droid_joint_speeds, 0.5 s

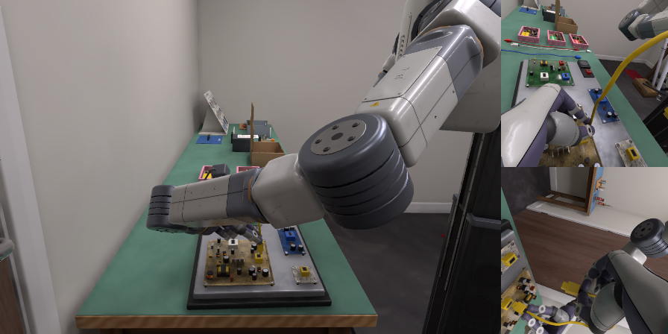R joints 26 1 -91 113 -16 -56 -27, 285 252 188, 81 33 -48, -37 93 0, 0, tips 18 35 107, 20 51 108, 7 44 66, -10 42 59, -22 41 53. L joints 37 53 -61 76 124 -82 -48, 383 245 97, -71 -29 -64, -37 93 -1, 0, tips 15 -39 125, 16 -55 127, 6 -44 67, -10 -42 59, -21 -41 54. Torso joints 790. Base. Camera 219 829 442, 28 -91 -30, -95 -31 3

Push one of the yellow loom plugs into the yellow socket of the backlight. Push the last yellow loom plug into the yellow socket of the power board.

[-0.24, 0.00, -0.02, -0.44, -0.40, 0.36, 0.23, 1.00, 0.000, 0.000, 0.000, 0.000, 0.000, 0.000, 0.000, 0.000, 0.000, 0.000, 0.000, 0.000, 0.000, 0.000, 0.000, -0.02, 0.00, 0.03, 0.00, 0.01, 0.03, -0.08, 1.00, 0.000, 0.000, 0.000, 0.000, 0.000, 0.000, 0.000, 0.000, 0.000, 0.000, 0.000, 0.000, 0.000, 0.000, 0.000, 0.000, 0.000, 0.000, 0.000]
